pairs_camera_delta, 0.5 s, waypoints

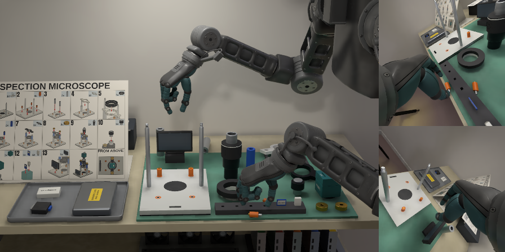R -38 -50 1586, 1 94 34, -90 16 -41, 13, tips 15 27 124, 15 67 125, 6 43 74, -10 40 66. L 164 187 1352, 2 86 50, 99 4 -11, 28, tips 15 -16 124, 15 -77 125, 6 -43 74, -10 -40 66. Base. Camera 701, -1 -94 -35

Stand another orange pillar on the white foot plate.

R: position x=+0 y=+0 z=+0 grip=+1 thumb thumb_x=+0 thumb_y=+0 thumb_z=+0 index index_x=+0 index_y=+0 index_z=+0 middle middle_x=+0 middle_y=+0 middle_z=+0 ring ring_x=+0 ring_y=+0 ring_z=+0 | L: position x=+2 y=+32 z=+13 grip=+1 thumb thumb_x=+0 thumb_y=+0 thumb_z=+0 index index_x=+0 index_y=+0 index_z=+0 middle middle_x=+0 middle_y=-1 middle_z=+0 ring ring_x=+0 ring_y=+0 ring_z=+0
